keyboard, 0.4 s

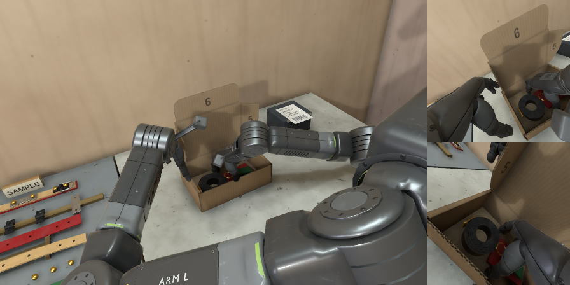R -21 642 705, -1 100 0, -62 -1 79, 86, tips 15 -3 125, 24 94 126, 6 102 125, -10 40 66, -21 39 59. L -134 515 634, 21 96 19, 36 11 -93, 88, tips 15 3 124, 24 -104 124, 7 -96 125, -10 -40 66, -21 -39 60. Base. Camera 658, -6 58 81, 100 10 0

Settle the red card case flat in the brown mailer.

R> s1 x39 thumb 1 13 -1 index -1 -7 0 middle 0 -8 -1 ring 0 0 -3 little 1 1 -3 L> d11 f6 s41 k2 e1 j1 x3 index 0 7 1
